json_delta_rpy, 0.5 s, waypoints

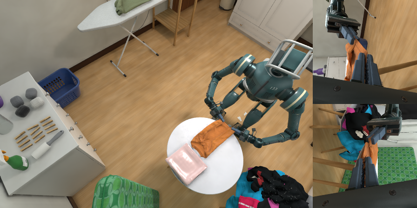R 373 -41 724, 19 95 -23, -11 26 96, 4. L 371 65 722, 8 -95 -31, 6 31 -95, 4. Base. Camera 1215 -14 2134, -34 -33 -88, -73 68 2

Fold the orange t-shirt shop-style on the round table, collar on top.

{"right": {"position": {"x": 15.2, "y": -4.3, "z": 49.2}, "rotation": {"roll": -0.9, "pitch": 19.0, "yaw": -7.4}, "grip": 0.00}, "left": {"position": {"x": 16.5, "y": 0.4, "z": 49.4}, "rotation": {"roll": 2.7, "pitch": 17.9, "yaw": 9.0}, "grip": 0.00}, "base": {"forward": -0.2, "left": 0.0, "turn_left": 0.0}}
